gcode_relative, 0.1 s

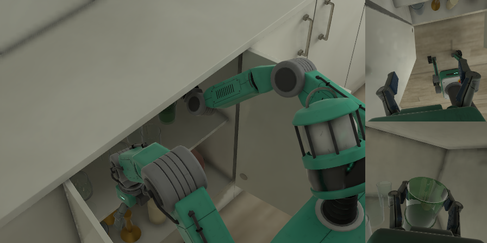R 847 -260 250, 98 -21 0, -21 -98 0, 72. L 512 186 230, 0 0 -100, 0 -100 0, 116. Base. Camera -218 709 1600, 47 -46 -75, -73 -69 -3

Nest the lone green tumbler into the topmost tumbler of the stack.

T1 G91 G1 X0.5 Y-0.7 Z-2.8 A1.1 B0.3 C0.0 S62.1
